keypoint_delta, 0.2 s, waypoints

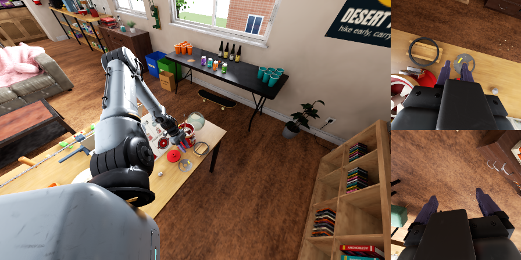R 476 737 -229, 0 100 0, 18 0 -98, 94. L -62 733 458, 46 83 -31, -56 0 -83, 28. Base. Head 80 50. Camera 865, 0 77 64, 100 0 0

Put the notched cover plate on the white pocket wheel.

R500500500 L519564469488502495496502489 B500500500 E497500
